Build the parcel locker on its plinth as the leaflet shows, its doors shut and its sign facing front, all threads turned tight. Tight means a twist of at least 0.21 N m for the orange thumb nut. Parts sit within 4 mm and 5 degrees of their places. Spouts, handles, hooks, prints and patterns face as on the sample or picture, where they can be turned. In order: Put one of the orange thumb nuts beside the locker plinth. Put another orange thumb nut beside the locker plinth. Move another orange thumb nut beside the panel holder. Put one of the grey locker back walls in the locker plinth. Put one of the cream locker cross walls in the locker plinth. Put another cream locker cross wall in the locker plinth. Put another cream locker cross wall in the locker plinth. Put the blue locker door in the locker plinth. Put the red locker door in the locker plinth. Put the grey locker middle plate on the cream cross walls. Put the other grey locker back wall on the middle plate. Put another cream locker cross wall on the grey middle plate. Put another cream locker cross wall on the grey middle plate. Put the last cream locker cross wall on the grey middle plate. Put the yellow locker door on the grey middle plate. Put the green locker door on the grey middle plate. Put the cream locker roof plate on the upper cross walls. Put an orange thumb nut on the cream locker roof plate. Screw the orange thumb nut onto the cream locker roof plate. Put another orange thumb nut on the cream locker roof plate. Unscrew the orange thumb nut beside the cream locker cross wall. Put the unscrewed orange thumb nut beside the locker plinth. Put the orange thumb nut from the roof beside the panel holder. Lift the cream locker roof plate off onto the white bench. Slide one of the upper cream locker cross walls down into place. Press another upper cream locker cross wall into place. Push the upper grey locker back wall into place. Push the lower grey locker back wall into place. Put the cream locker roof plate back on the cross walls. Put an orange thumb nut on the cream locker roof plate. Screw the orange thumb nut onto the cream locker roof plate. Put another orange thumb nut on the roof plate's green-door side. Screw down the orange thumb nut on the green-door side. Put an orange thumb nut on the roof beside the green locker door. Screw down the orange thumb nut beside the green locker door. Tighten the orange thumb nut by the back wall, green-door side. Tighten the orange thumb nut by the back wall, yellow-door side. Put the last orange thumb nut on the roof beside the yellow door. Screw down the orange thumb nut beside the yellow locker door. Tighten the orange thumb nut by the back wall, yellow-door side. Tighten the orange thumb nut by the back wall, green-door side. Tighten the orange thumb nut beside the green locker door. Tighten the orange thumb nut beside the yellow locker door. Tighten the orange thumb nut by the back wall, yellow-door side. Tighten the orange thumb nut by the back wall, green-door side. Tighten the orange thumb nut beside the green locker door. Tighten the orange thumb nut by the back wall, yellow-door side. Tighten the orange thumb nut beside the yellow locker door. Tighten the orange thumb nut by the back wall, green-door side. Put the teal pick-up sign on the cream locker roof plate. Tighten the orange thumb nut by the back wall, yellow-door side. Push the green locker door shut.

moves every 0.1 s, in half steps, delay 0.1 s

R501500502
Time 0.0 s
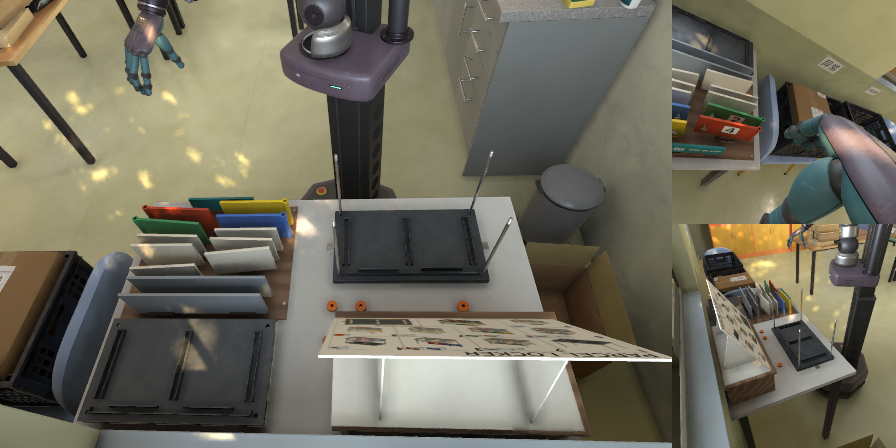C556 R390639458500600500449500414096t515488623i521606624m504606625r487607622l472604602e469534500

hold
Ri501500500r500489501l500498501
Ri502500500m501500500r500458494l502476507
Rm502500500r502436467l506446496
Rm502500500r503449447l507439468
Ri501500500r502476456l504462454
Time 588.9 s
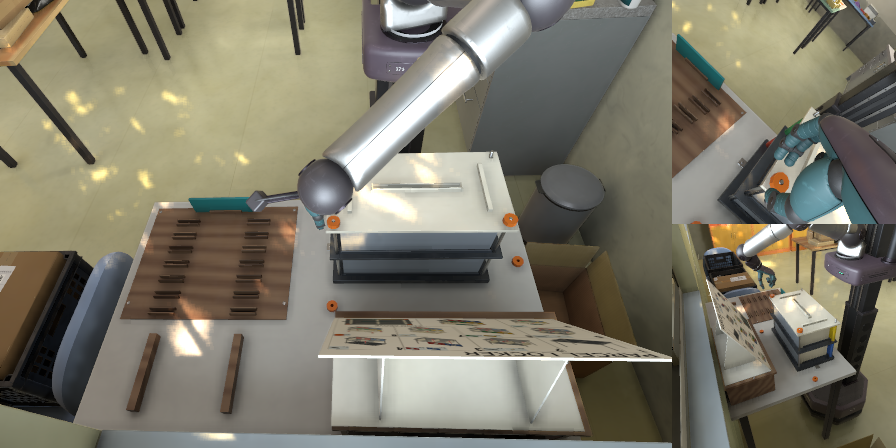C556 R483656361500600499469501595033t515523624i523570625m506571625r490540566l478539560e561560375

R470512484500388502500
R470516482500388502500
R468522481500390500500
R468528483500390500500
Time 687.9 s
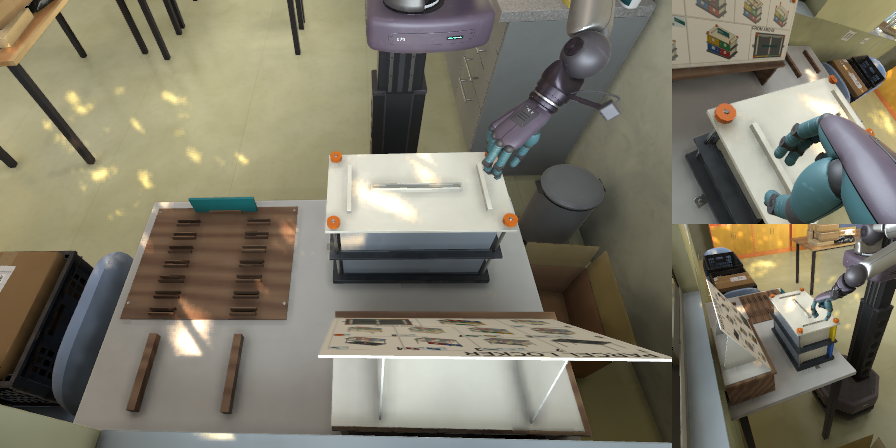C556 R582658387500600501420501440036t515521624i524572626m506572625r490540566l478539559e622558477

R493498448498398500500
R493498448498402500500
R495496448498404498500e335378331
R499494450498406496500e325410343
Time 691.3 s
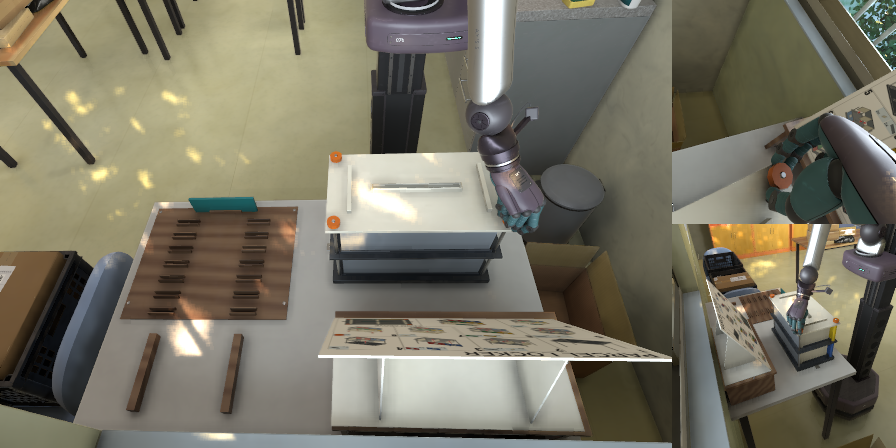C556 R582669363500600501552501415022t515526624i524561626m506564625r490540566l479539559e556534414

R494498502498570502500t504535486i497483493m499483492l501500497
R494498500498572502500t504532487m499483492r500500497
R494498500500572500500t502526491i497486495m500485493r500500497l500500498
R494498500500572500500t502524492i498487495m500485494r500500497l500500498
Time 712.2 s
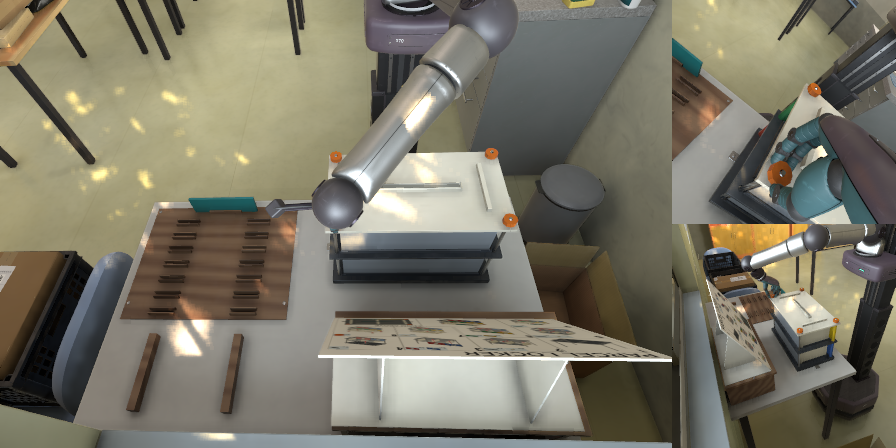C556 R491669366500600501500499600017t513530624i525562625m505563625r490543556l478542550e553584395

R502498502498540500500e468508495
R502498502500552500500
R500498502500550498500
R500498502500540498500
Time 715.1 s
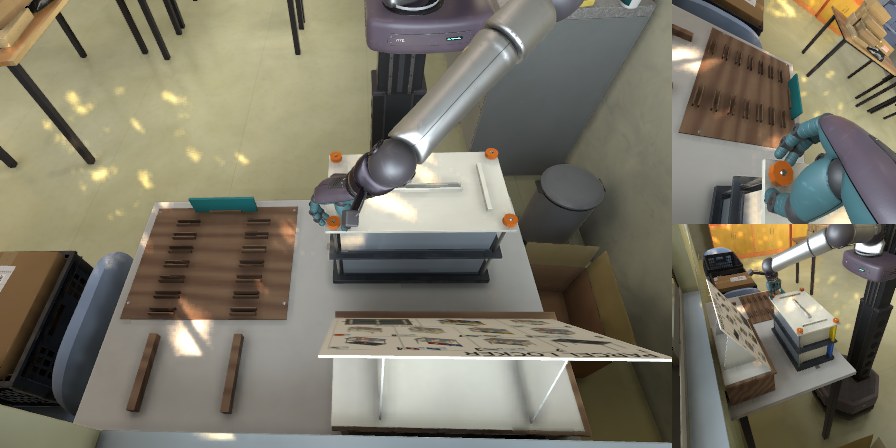C556 R491669366501600500403501526033t515523624i523571625m506570625r490540564l479539560e580569406

R496500506500362502500
R498500506500370502500
R500500504498376502500
R502498500496398500500
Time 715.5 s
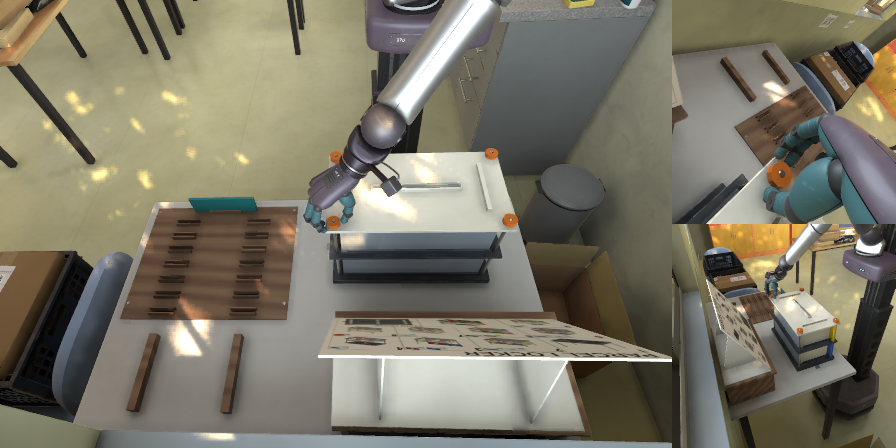C556 R491669367500600502413501450032t518524624i523571625m506570625r490540566l479539560e553543408

R502496498496434500500t496499501
R502496498t496498501
Rt499502500i500499500m500498500
Rt500499500m500500501
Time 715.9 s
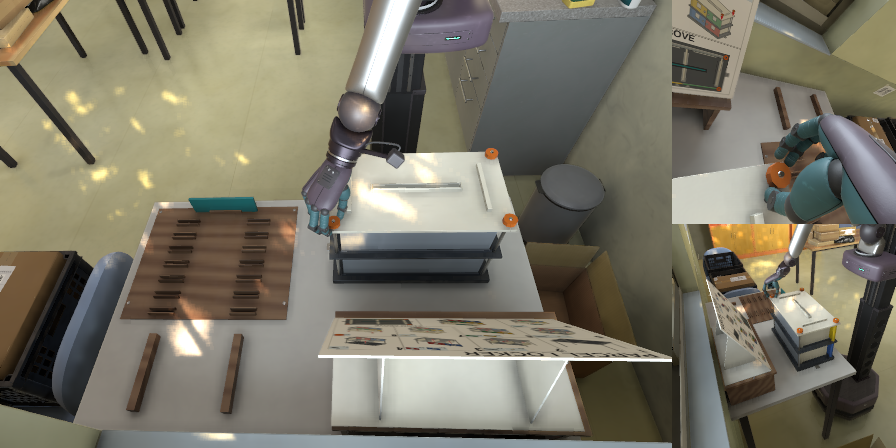C556 R491669366500600501437501422032t515524624i523571625m506570625r490540566l479539560e535537411

hold
Rt500499500m500501500
hold
hold
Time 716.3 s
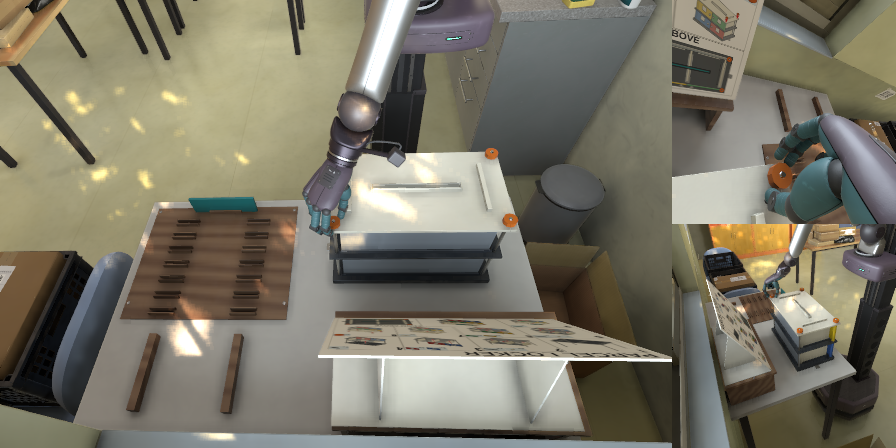C556 R491669366500600501438500422032t515523624i523570625m506570625r490540566l479539560e534536411

R498498504
hold
hold
R498500502
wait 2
R500498502498502500500t500505500i500497500m500495500
R500498502498504500500
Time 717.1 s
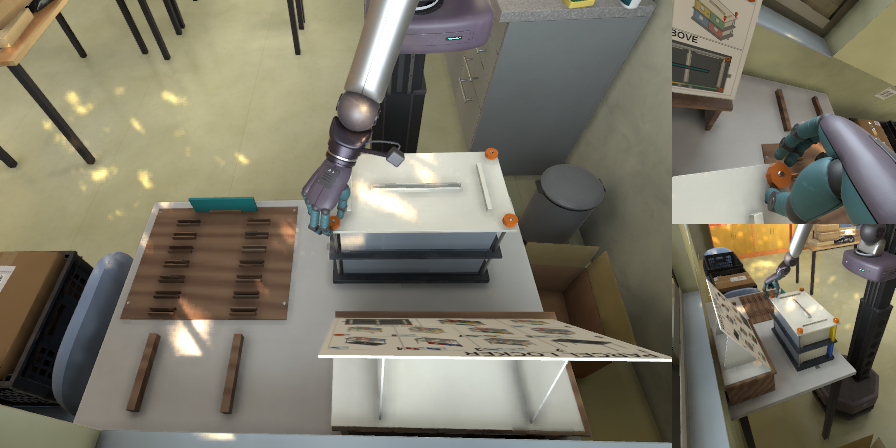C556 R491669366500600501438500422032t515523624i523570625m506570625r490540566l479539560e534536411

R500498502500508500500t500505500i500497500m500495500
R500500502500514500500t500499500i500497501m500495500
R500500502500526500500t500499500i500497501m500495500
R498500502500538500500i500496500m500495500
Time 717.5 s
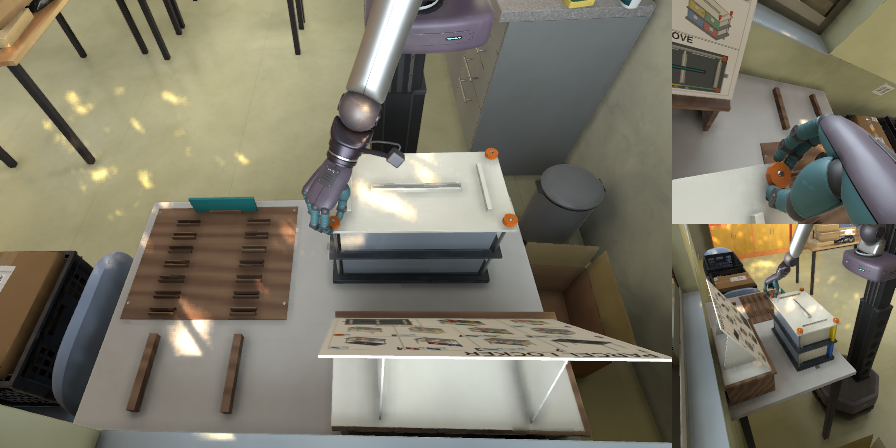C556 R491669366500600500433500425025t514526625i523566626m506564626r490540566l479539560e539538410

R500500502500550500500i500494500m500501500
R500500502500560500500i500494500
R502500502500566500500t501503499i500499499m500498499
R502500502500568500500t503517496i499494497m499491497r500500499l500500499
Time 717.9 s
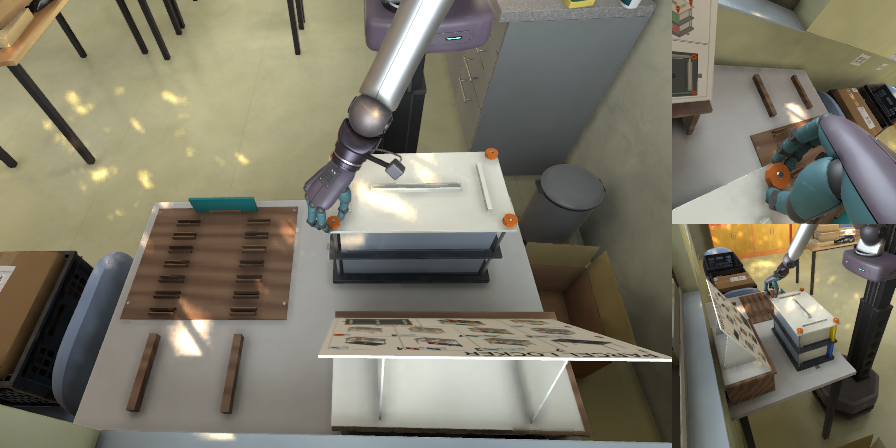C556 R491669366500600500415500448024t514524625i524562626m506564626r490540566l479539560e559546407

R502500502500568500500t504530490i498488495m499485494r500500497l500500497
R500498502500568500500t505537485i497483493m499480491l501500497e612610502
R500498502500568502500r500500497
R500498504500564502500m499479490r500500497l501501497
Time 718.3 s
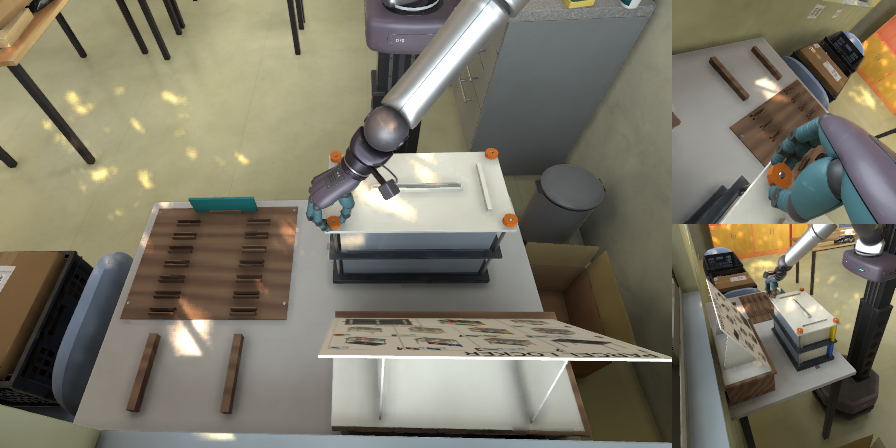C556 R491669366501600500402500480019t511528624i524560625m507563626r490540563l479539557e576559407

R500498504500552500500t511535485i497485494
R500498506500540500500m496479490r500500497
R500498504500530498500t515534485m493478490r500500497l500500498
R502498506502524498500t517534485m494476488l500500498
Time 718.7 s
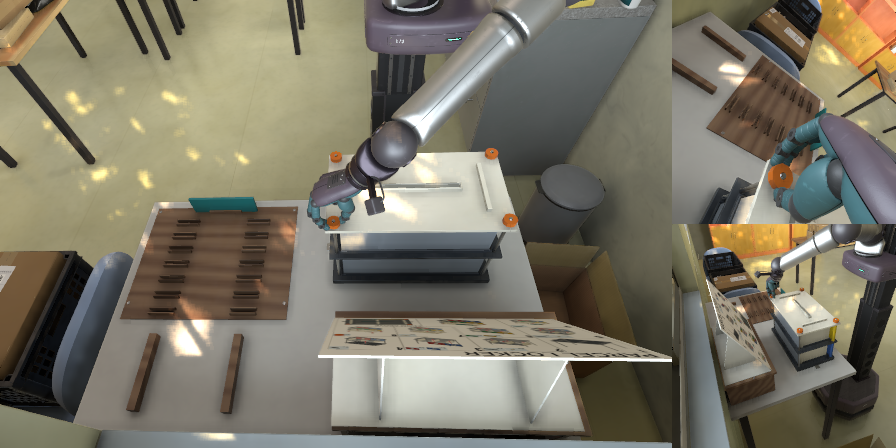C556 R491669366499600499401499514017t506530623i525559624m509564626r490540560l479540554e584573407

R498498502500498500500t518533486i496485494m499477489r500501497l500500498
R498498502m503480490l500501498
Ri495483493m505483491
Rr499501499
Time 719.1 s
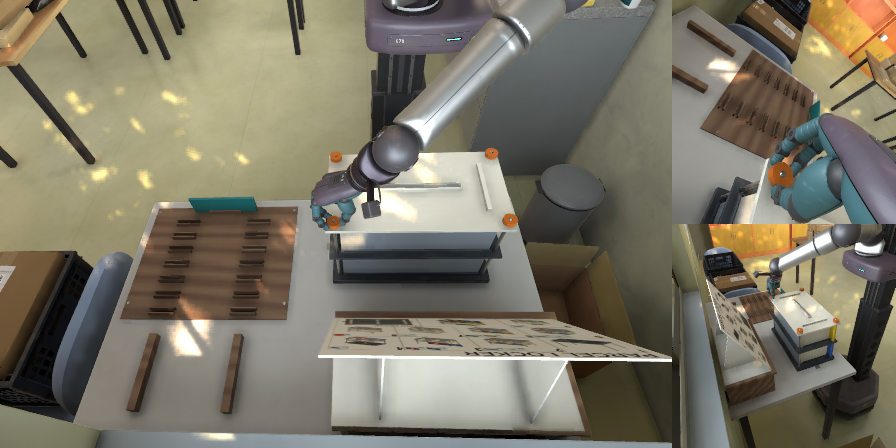C556 R491669366499600500401499515016t512529624i526561625m504560625r491541557l479540552e584573407

Ri494481492l500501499
hold
Rt509535485r500502499
R498500500500500500500
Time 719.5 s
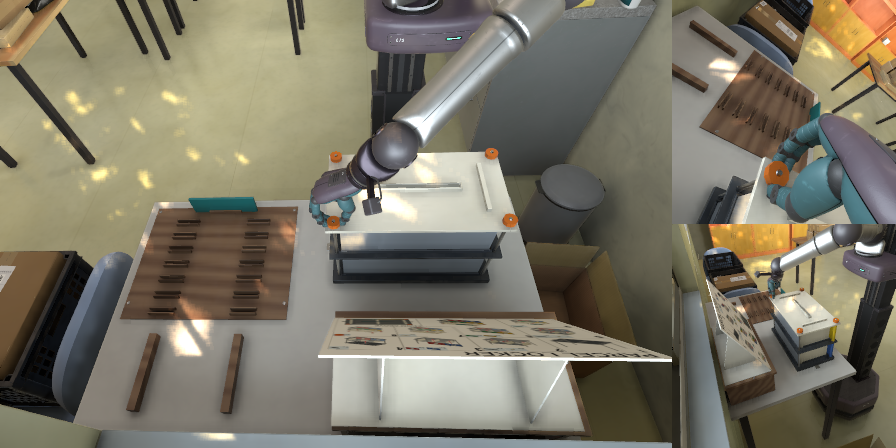C556 R491669367499600500401499515018t515529624i522563625m508560625r490543556l478542551e584573407

hold
R498500500
hold
R498500502
hold
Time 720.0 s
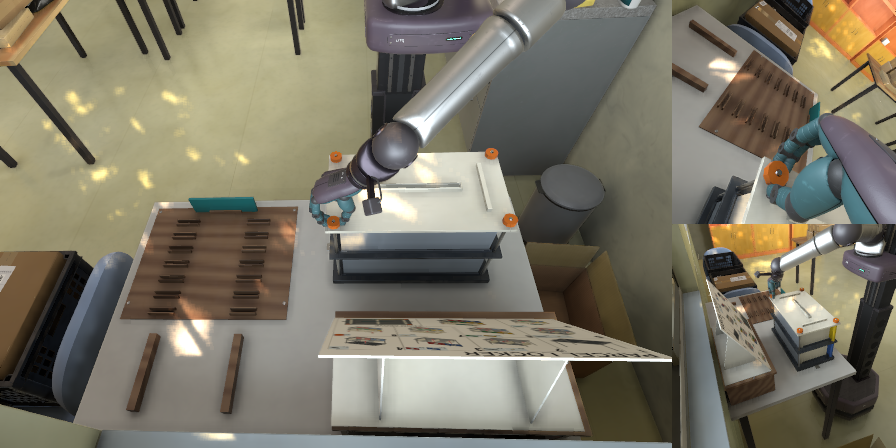C556 R491669367499600500401499515018t515528624i522563625m509560625r490543555l478542550e584573407

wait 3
R498500502
Rt507535485
hold
hold
Rt504524492i499487495m497489495
Rt501506499i500497499m499497499
Rt500498500i500501500m501501500
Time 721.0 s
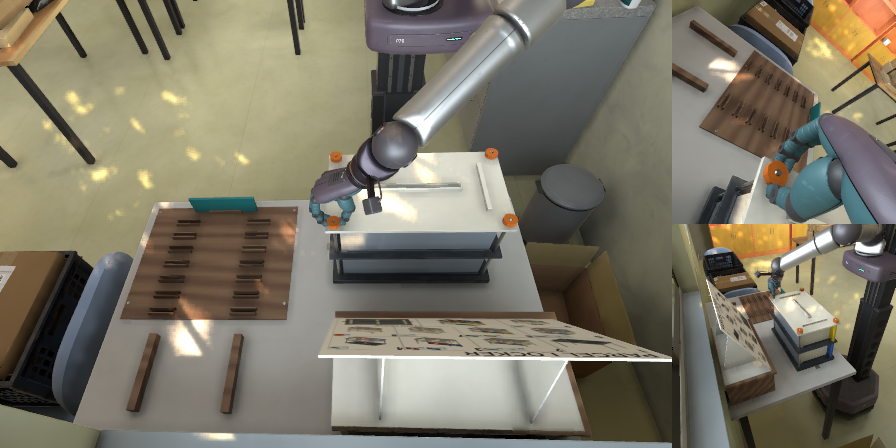C556 R491669368499600500401499515018t515528624i522563625m508560625r490543555l478542550e584572407

Rt501496500i499503500m501504500
Rt501494500i499506500m501508500r500499501l500500501
Rt500492500i500510500m500512500r500498504l501498503
Ri501506500m500510500l500499504
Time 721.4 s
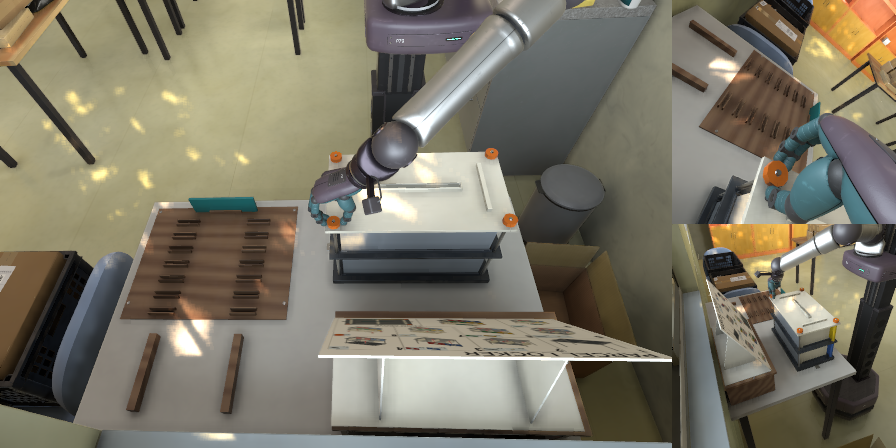C556 R491669368499600500401499515028t516524624i522568626m509565625r490543556l478541551e584573407

Ri501502500m499505500r500498506l501497504
R498492502500494500500i501499500m499500500r500500504l500499505
R498468500498476500500m498499500r500500503
R500448504500454498500t500501500r500500502
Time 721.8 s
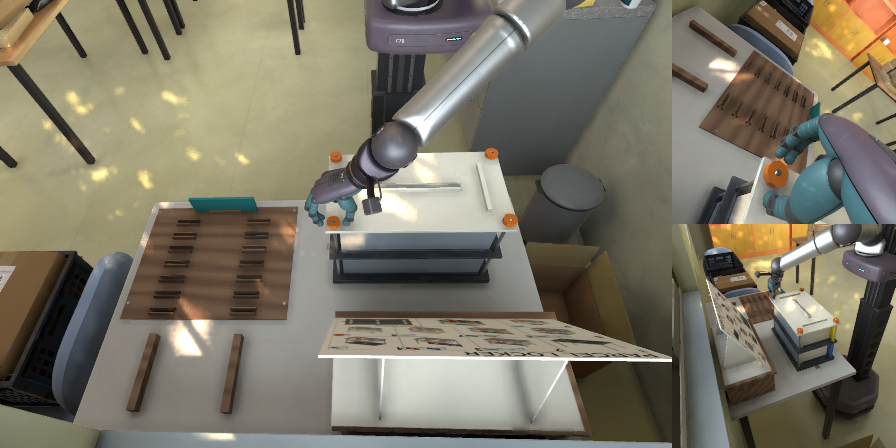C556 R491668367499600500401499513039t515519624i523572626m508572625r490541562l479539557e583571408

R500444524500428498500t500503500r500500502l501500502
R497458548502410498500r500500502
R497474564500400500500r500500502
R499482568500400500500l500500501e277324552
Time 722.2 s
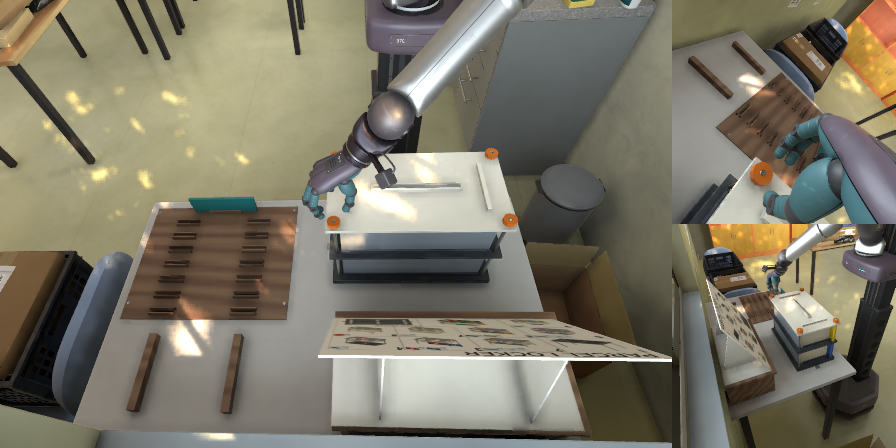C556 R491661372501600501404501472036t515521624i523572626m506572625r490541565l479539559e568543412

R501486566498400500500r500499501e269366564
R505488564498402500500e283408572
R507492564496404498500e301440576
R507492566496404498500
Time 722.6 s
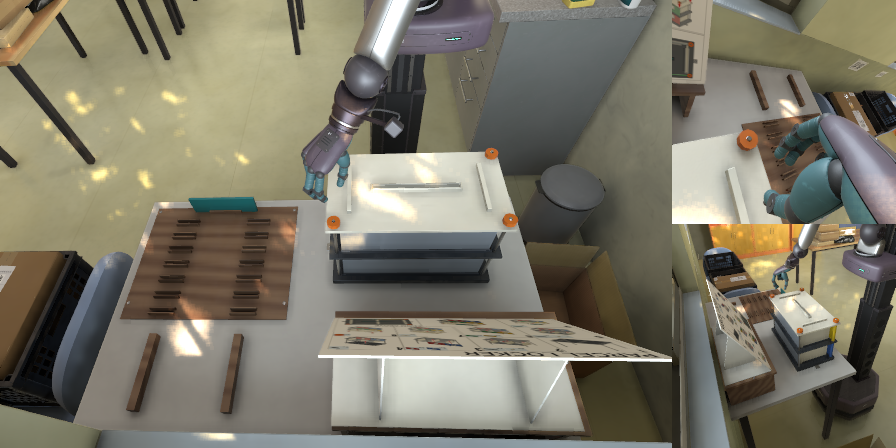C556 R491659383499600502434501425036t515521624i523572626m506572625r490540566l479539560e532524423

R505496570498404498500
R503498570498404498500
R503500570500404498500
R501500570500404498500e415504556
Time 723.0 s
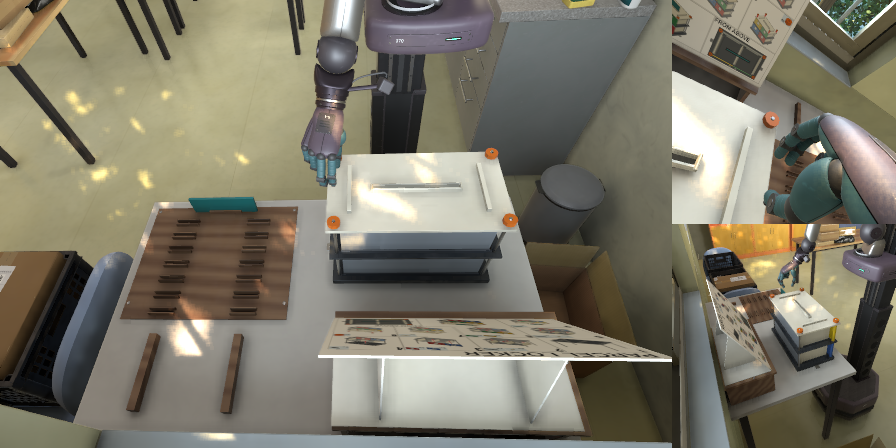C556 R492658394499600500484499401036t515521624i523572626m506572625r490540566l479539560e508521437

R499502572502404498500e443510531
R499508574502402498500
R501514574504398498500
R499524568504404500500
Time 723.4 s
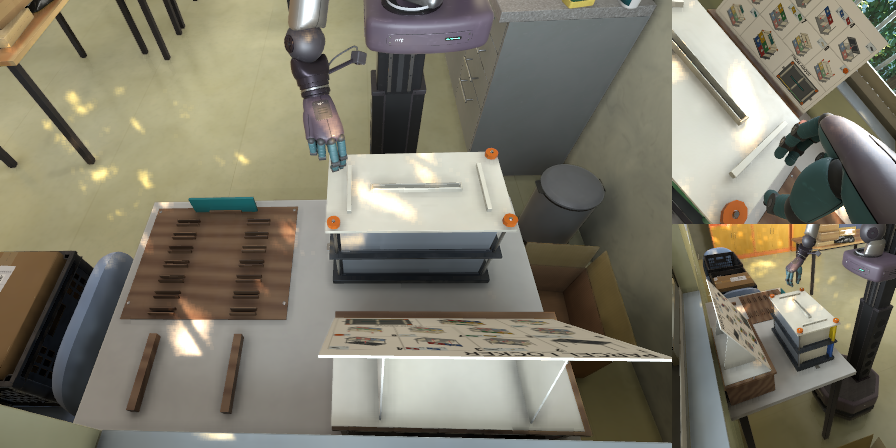C556 R493658405499600498540499408036t515521624i523572626m506572625r490540566l479539560e500523441

R497538556504420500500
R497550540504440500500
R498556522502458500500
R498546510502474500500
